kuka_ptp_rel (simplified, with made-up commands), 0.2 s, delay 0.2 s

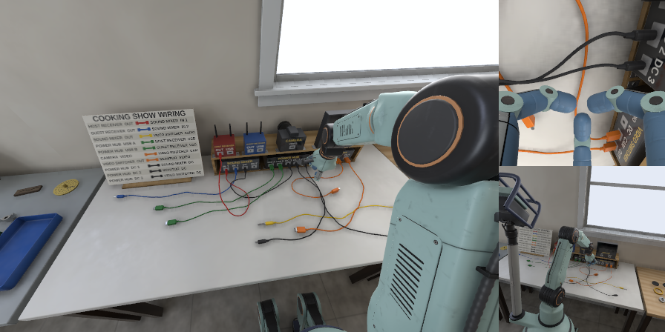R joints 15 16 104 -3 31 18, 507 -161 71, 28 -16 -95, 82 -48 32, 13, tips 0 -15 133, 13 8 132, -13 8 133. Torso joints 164. Base. Head -8 45. Camera 61 199 596, 70 -10 -71, -14 -99 0

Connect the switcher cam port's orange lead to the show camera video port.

PTP_REL {A1 0.45, A2 -1.07, A3 1.88, A4 -3.91, A5 0.26, A6 9.96}
GRIP(13.7)
